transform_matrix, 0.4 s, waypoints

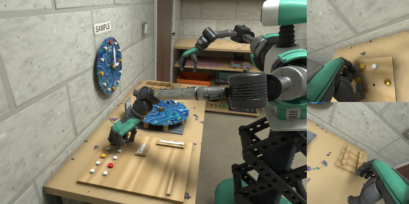R 470 -214 155, -1 0 -100, 96 -27 -1, 60, tips 15 9 124, 21 84 126, 4 85 125, -12 85 121, -28 87 109. L 638 388 17, 0 0 -100, -81 -59 0, 5, tips 18 -32 106, 18 -61 107, 7 -44 70, -10 -41 62, -21 -40 56. Base. Camera 349 1050 528, 23 -88 -42, -97 -25 0
right matrix: 0.269 0.963 -0.012 0.470 0.963 -0.269 -0.002 -0.214 -0.005 -0.011 -1.000 0.155; gripper: 0.060; thumb: 0.015 0.009 0.124; index: 0.021 0.084 0.126; middle: 0.004 0.085 0.125; ring: -0.012 0.085 0.121; little: -0.028 0.087 0.109
left matrix: 0.585 -0.811 0.000 0.638 -0.811 -0.585 0.002 0.388 -0.002 -0.002 -1.000 0.017; gripper: 0.005; thumb: 0.018 -0.032 0.106; index: 0.018 -0.061 0.107; middle: 0.007 -0.044 0.070; ring: -0.010 -0.041 0.062; little: -0.021 -0.040 0.056
base: 0.000 0.000 0.000

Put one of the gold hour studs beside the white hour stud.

right ring: -0.013 0.085 0.122; little: -0.027 0.087 0.109
left matrix: 0.585 -0.811 -0.001 0.631 -0.811 -0.585 0.003 0.357 -0.003 0.000 -1.000 0.082; gripper: 0.002; thumb: 0.017 -0.035 0.105; index: 0.018 -0.057 0.106; middle: 0.007 -0.044 0.066; ring: -0.010 -0.041 0.058; little: -0.021 -0.040 0.054
